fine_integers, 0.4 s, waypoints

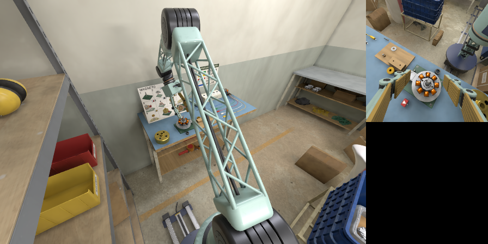R 784 -245 143, -48 -21 -85, -41 91 1, 98. Base. Camera 55 169 745, 67 -37 -64, -49 -87 0
78444,-24474,14332,5501,-25352,1435,9815,0,0,0

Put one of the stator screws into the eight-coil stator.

82202,-31643,17211,9376,-26125,537,4803,-16,4,-1
